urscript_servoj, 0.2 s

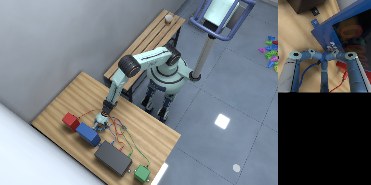R joints 17 53 101 -19 -23 67, 630 -178 48, 68 -10 -73, 29 -87 39, 10, tips 0 -15 132, 9 5 131, -12 6 133. Torso joints 309. Base. Camera 862 333 1551, -39 -25 -89, -57 82 2
servoj([0.3045, 0.9317, 1.7562, -0.3305, -0.4017, 1.1759])
rq_move(237)
set_thumb([0.000, -0.015, 0.132])
set_index([0.009, 0.005, 0.131])
set_middle([-0.012, 0.006, 0.133])
set_torso([0.309])
set_base([0.000, 0.000, 0.0000])

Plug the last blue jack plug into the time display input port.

servoj([0.3059, 0.9547, 1.7516, -0.3111, -0.4798, 1.1626])
rq_move(255)
set_thumb([0.000, -0.004, 0.125])
set_index([0.005, 0.003, 0.130])
set_middle([0.001, -0.006, 0.121])
